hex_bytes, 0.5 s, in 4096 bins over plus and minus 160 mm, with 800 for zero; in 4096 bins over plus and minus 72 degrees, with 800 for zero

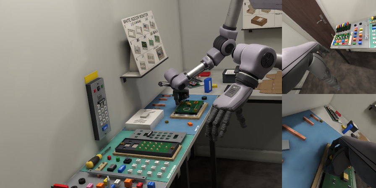R 149 676 1857, 0 100 -1, 45 1 89, 8, tips 16 30 108, 22 63 110, 5 44 74, -11 40 66, -27 38 59. L 204 424 909, 0 100 0, 93 0 36, 96, tips 15 12 123, 26 -105 124, 5 -106 125, -16 -106 122, -40 -102 103. Base. Camera 706, -3 30 95, 99 11 0

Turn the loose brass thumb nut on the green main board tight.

6C98C57FC800800800EA17ED7EE7FE800800800800800800800800800800800800800800800800800800000800800800800800800800800800800800800800800800800800800
